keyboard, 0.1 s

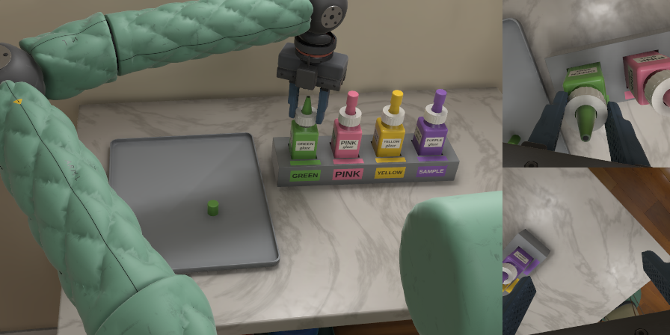R 549 547 972, 0 100 0, 90 0 -43, 110. L 128 695 991, 0 100 0, 94 0 -33, 39. Camera 829, 3 64 77, 100 -4 0

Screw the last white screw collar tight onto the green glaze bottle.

L> e12 x6
